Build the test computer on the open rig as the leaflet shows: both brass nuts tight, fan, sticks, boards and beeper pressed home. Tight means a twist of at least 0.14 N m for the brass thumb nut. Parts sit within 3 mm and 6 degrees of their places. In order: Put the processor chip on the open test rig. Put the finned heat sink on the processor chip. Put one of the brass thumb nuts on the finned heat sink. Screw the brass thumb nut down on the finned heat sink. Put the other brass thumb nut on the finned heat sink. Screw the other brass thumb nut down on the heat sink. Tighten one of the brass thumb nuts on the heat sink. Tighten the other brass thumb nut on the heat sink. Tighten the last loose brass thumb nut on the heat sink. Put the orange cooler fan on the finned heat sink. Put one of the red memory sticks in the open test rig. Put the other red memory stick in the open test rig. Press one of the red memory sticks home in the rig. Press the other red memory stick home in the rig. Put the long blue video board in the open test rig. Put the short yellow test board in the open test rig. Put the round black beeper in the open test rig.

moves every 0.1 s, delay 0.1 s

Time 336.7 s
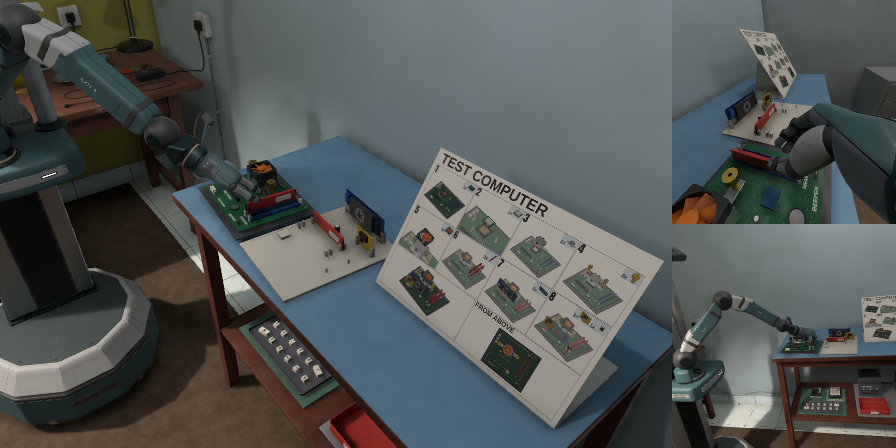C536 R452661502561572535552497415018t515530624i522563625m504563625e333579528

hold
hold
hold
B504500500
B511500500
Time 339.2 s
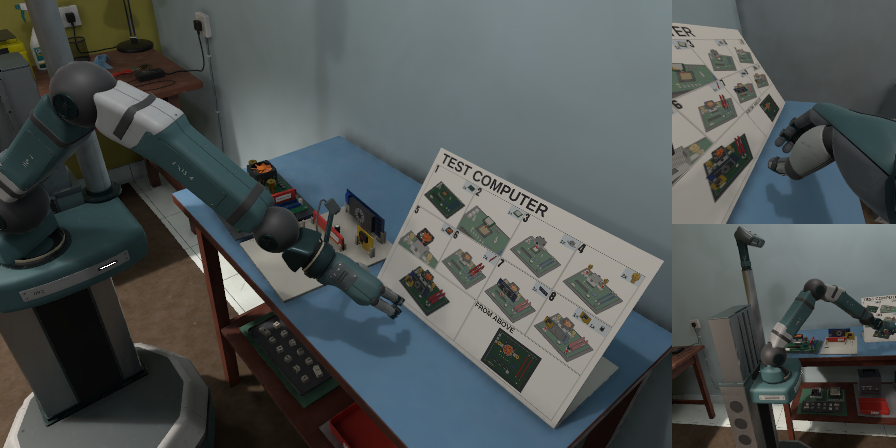C536 R524661411560572535553498415018t515530624i522563625m504563625e403579438

B541500500
B534500500
B526500500
B518500500
B510500500
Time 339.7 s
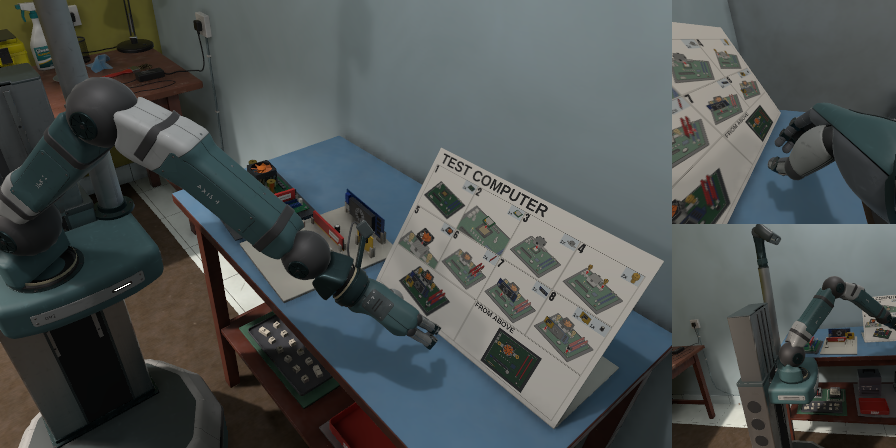C536 R536661397560572536553498415018t515530624i522563625m504563625e417579421

hold
hold
hold
hold
R490502520513505507500
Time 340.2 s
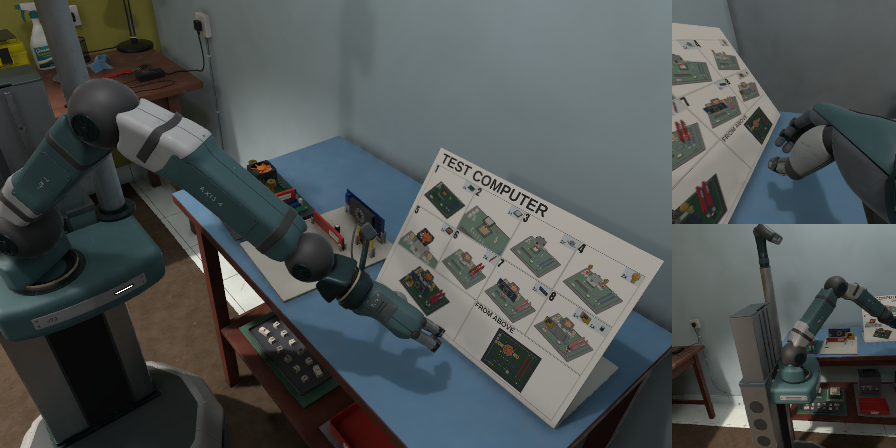C536 R537661396560572536553497415018t515530624i522563625m504563625e417579420

R480503541525511515500
R475503550528514519500
R475504550526516521500
R476504551523517523500
R476503552520518524500
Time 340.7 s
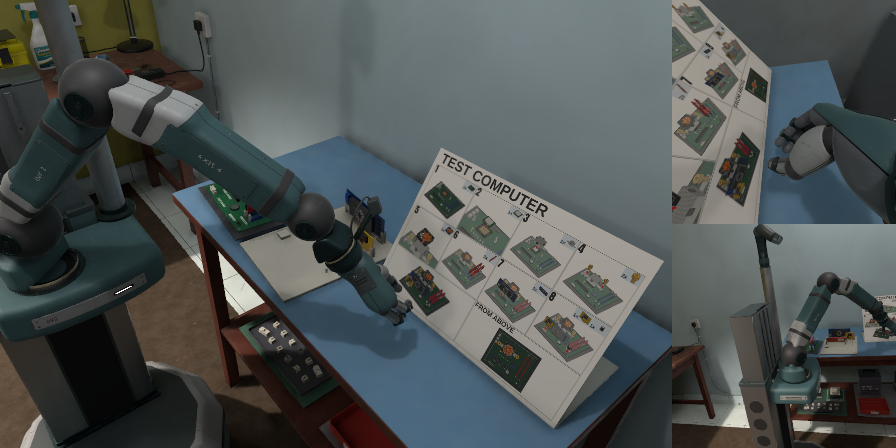C536 R526662418550569552527545415018t515530624i522563625m504563625e413574427

R476503553516519525500
R475503553513520525500
R475503554509520526500
R476502554505520526500
R476502555501520526500
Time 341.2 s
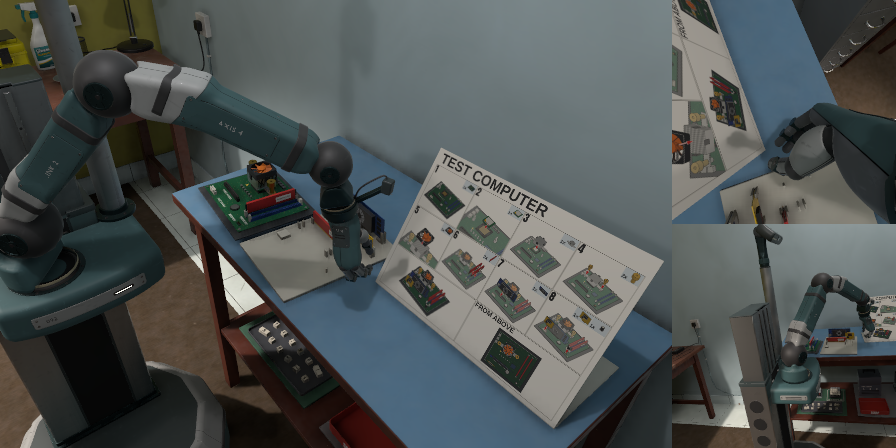C536 R512663445538575554472565429018t515530624i522563625m504563625e414574436

R476503555497519526500
R476503555493519525500
R477503554489518524500
R477503554485517523500
R479503549483515521500
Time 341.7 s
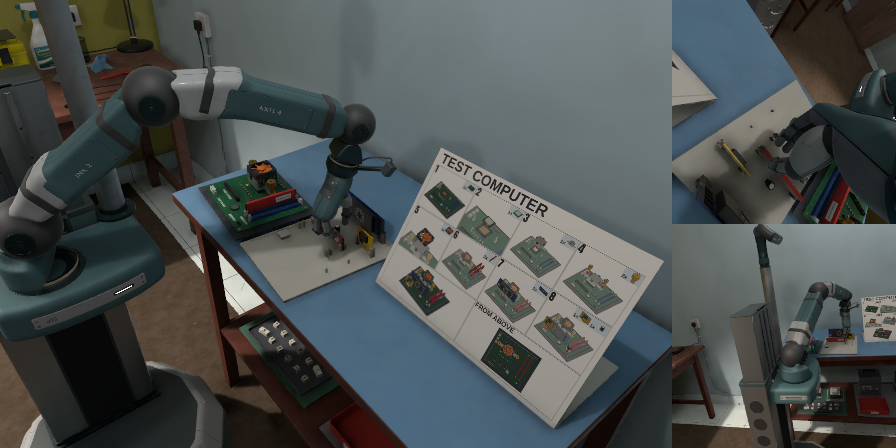C536 R499665473517593533426534442018t515530624i522563625m504563625e424585451

R487503530488509513500
R495503510495503505500
hold
hold
R501501499
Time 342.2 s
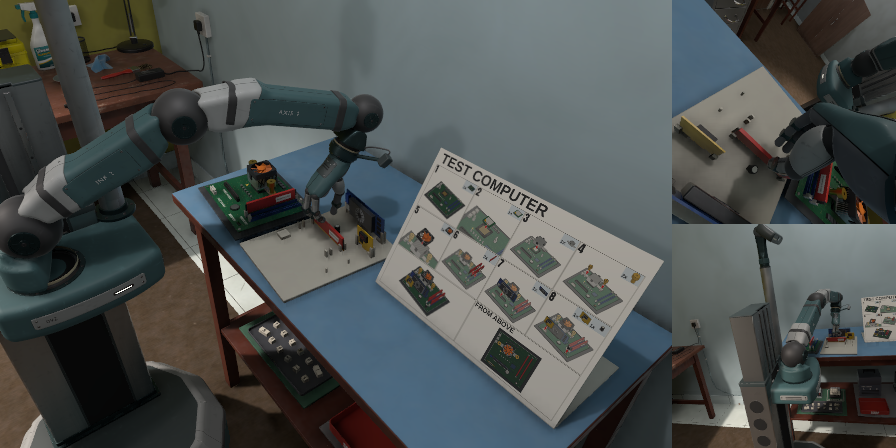C536 R494665484505598518416514448018t515530624i522563625m504563625e430599462

hold
R500506500
R501515500
R501518500
R500514500
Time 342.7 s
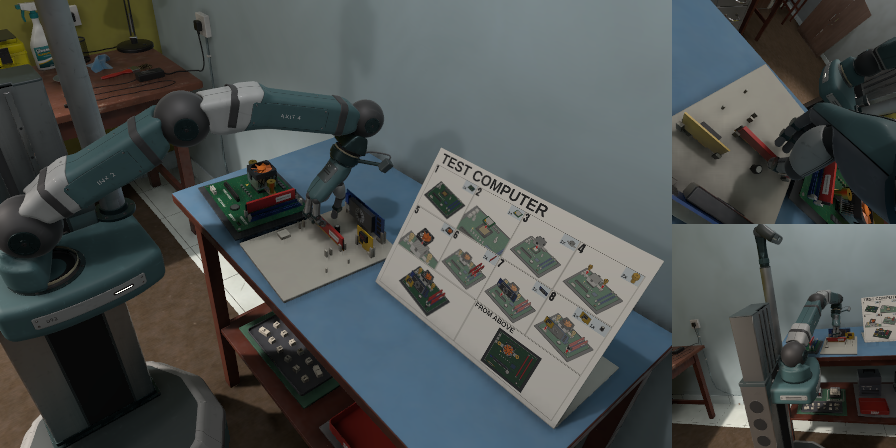C536 R494669484505598518416513448018t515530624i522563625m504563625e431600462

R500510500
R500509500
R500507500
hold
hold
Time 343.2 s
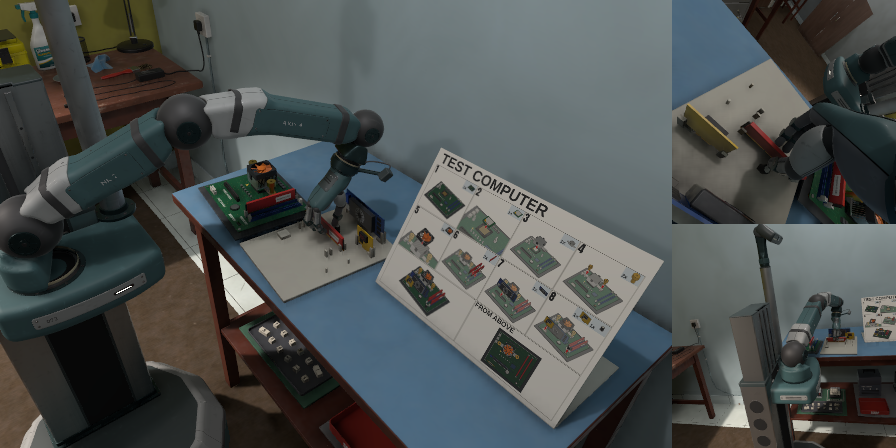C536 R494673484505598518416514448018t515530624i522563625m504563625e432601462

Rt500505500i500497500m500496500
hold
Rt500505500m500496500
Rt500505500i500497500m500496500
Rt500504500i500497500m500496500
Rt500504500i500497500m500495500
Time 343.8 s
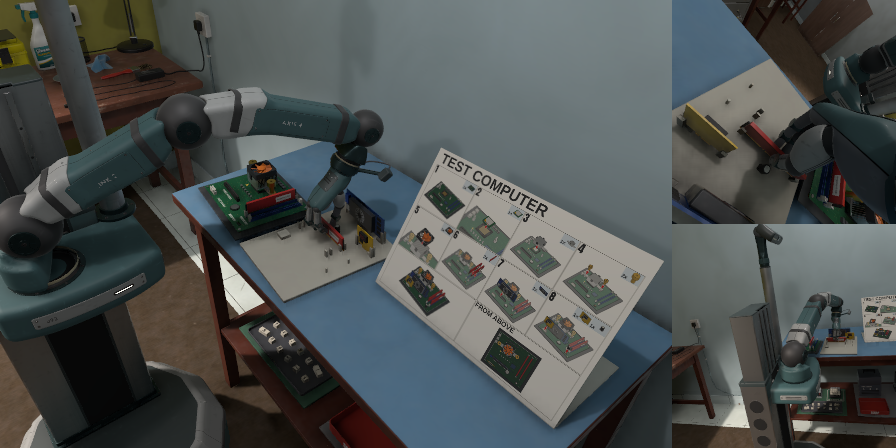C536 R494673484505598518416514448008t515536624i522560625m504559625e431601462

Rt500501500i500497500m499500500
Rt500500499i500496501m500501500
Ri500498501
Rt500506498i499499499m500497499
Rt501510498i499497498m500496499
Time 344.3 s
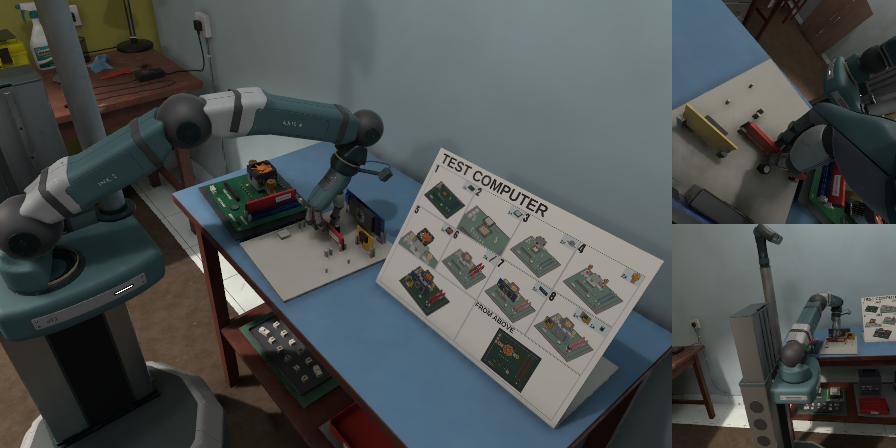C536 R494673484505598518416514448006t515536624i522556626m504558625e431601462

Rt501513497i499495497m500495499
Rt501511497i500494497m500495498
hold
hold
Ri499494498m501495498
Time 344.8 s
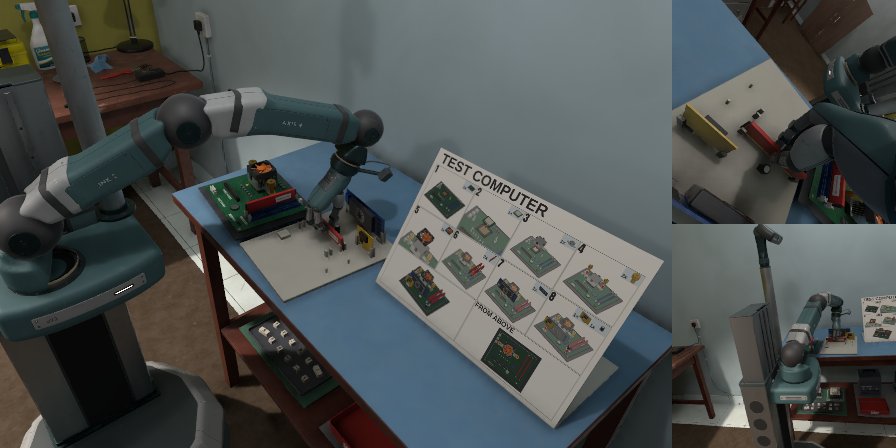C536 R494673484505598518416514448002t515539624i521557625m504557626e432601462

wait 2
R500496499
R500490499
R500482500
R500478500
R500484500
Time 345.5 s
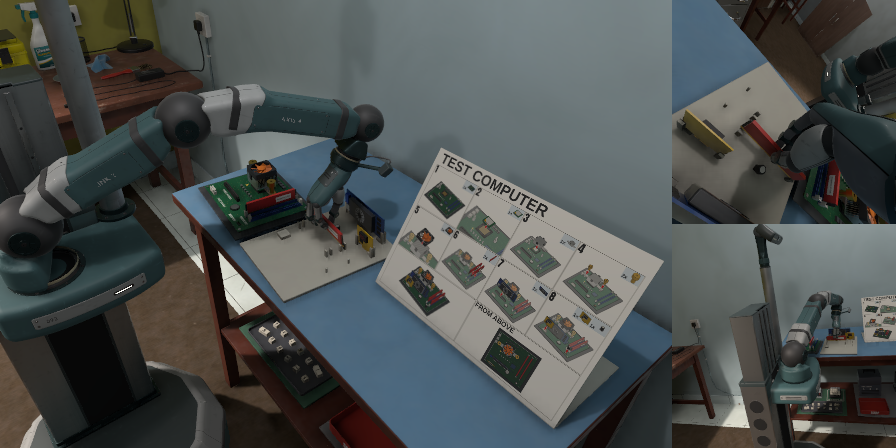C536 R494669483505598518416514448002t515539624i521557625m504556626e431600462

hold
hold
hold
R496501494510486497500
R493502488520471493500
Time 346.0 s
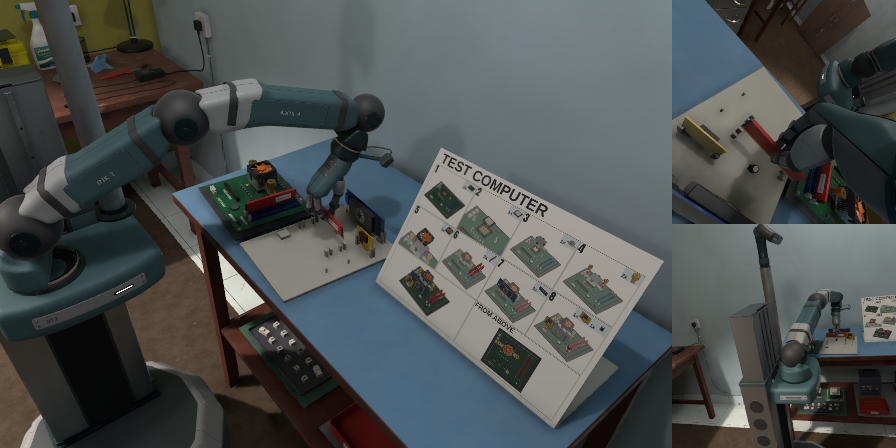C536 R494665484505598518416514448002t515539624i521557625m504556626e431599462

R491501485522464491500
R492501487520463490500
R493502489517462489500
R492501489515461488500
R493501489512461488500
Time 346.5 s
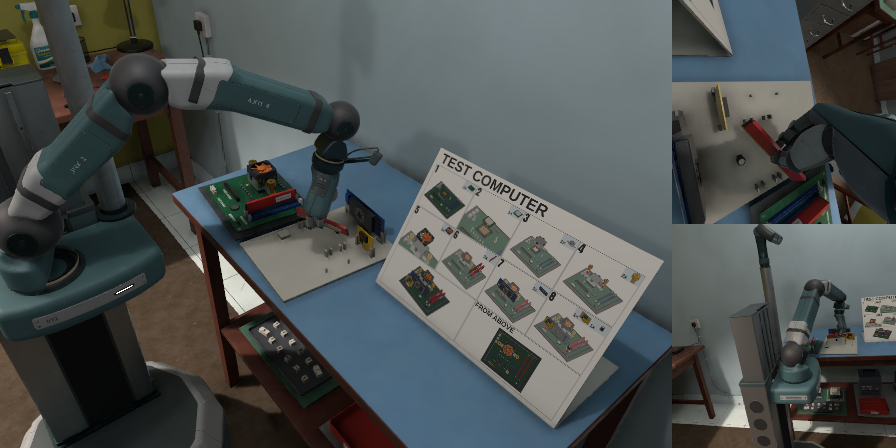C536 R491665478497585552464547420002t515539624i521557625m504556626e418579452

R494501490509460487500
R494501491507460486500
R493500492504460485500
R493500492502459485500
R493500492499459485500
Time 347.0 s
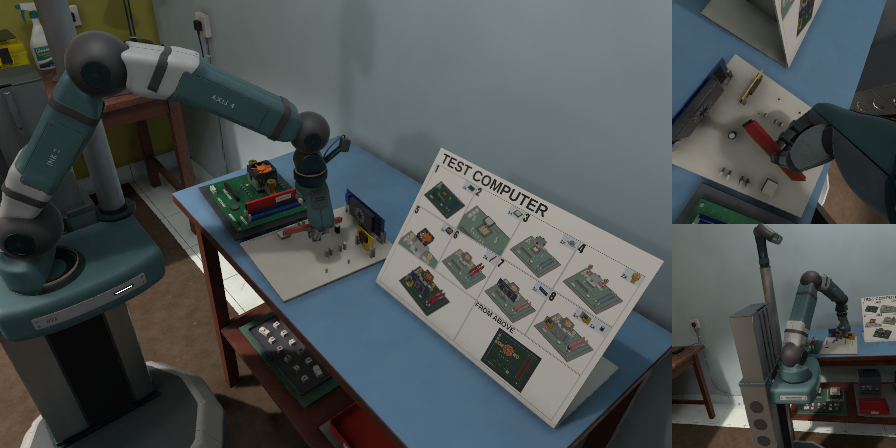C536 R486665473476580555536560429002t515539624i521557625m504556626e406569446

R493501492497460485500t500509497m500495497
R493501493495460484500
R492502494493461484500
R491503494491461484500
R491506494489462484500
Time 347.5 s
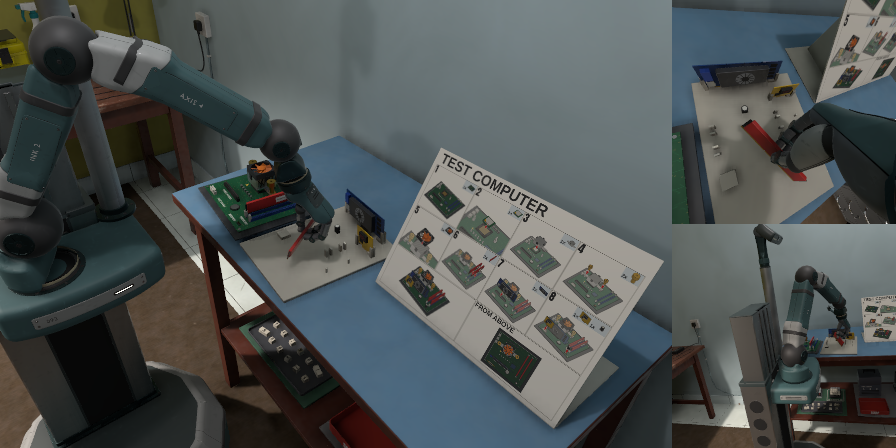C536 R482666468469591526589538474002t515539624i521557625m504556625e397563444

R491508494487463483500
R490511495485463483500
R489513495485466484500
R493514497489478489500
R497512498495489494500
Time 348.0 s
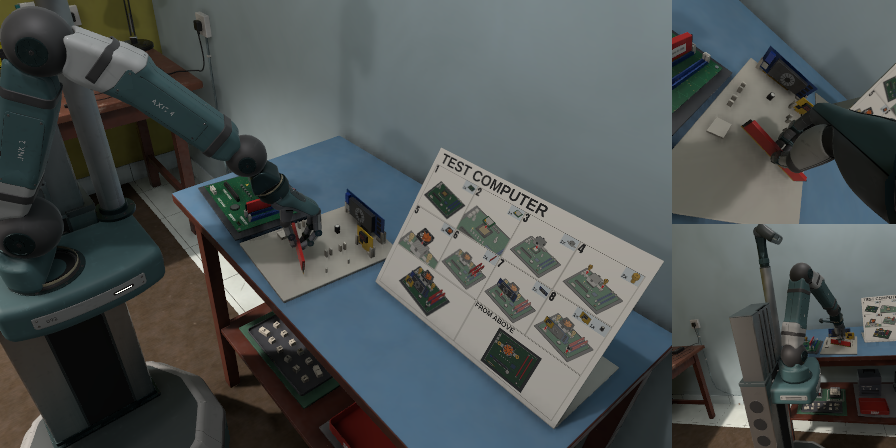C536 R478670464493599488594510533002t515539624i521557625m504556625e389560442

R499508500
R499503500500499500500
hold
hold
R500501499507511499500t500507497i500495498
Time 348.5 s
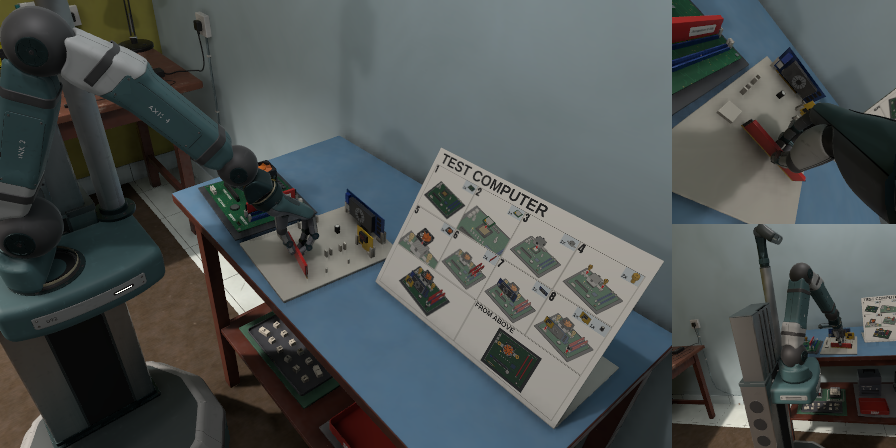C536 R478673463500599483590507542002t515539624i521557625m504556625e389560443

R500500497515522497500t500505498i500496498m500496498
R500500496517526499500t500505499i500497499m500497499
R500501496517524501500t500505499i500498500
R500502497516523501500t500504499m500498500
R499502496516522500500i500499500
